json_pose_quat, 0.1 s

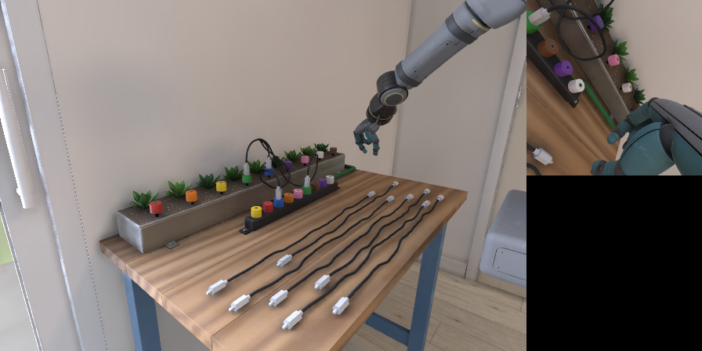R 504 -84 148, -13 -41 -90, 96 -27 -2, 13, tips 13 21 104, 13 58 105, 5 36 62. Base. Camera 128 773 354, 65 -70 -30, -73 -68 -1
{"arm": {"position": [0.504, -0.084, 0.148], "rotation": [0.125, 0.775, 0.592, -0.181], "gripper": 0.013, "thumb": [0.013, 0.021, 0.104], "index": [0.013, 0.058, 0.105], "middle": [0.005, 0.036, 0.062]}, "base": [0.000, 0.000, 0.000]}

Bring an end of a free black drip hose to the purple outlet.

{"arm": {"position": [0.502, -0.091, 0.113], "rotation": [0.192, 0.714, 0.629, -0.239], "index": [0.013, 0.057, 0.105]}}
